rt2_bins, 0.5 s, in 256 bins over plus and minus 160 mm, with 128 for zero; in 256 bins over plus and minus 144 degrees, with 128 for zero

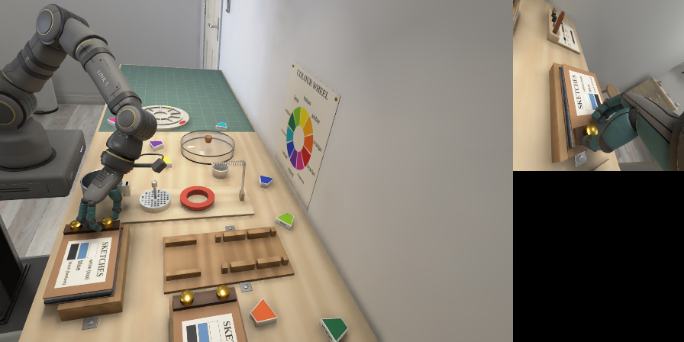R 315 -351 878, 0 0 -100, -77 -63 0, 30, tips 12 18 105, 20 60 105, 5 61 105. Base. Camera 437 -879 1350, 29 79 -54, 95 -27 13

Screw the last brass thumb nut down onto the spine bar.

0 128 129 127 128 128 174 159 128 128 128 128 128 128 128 128 128 128 128 128
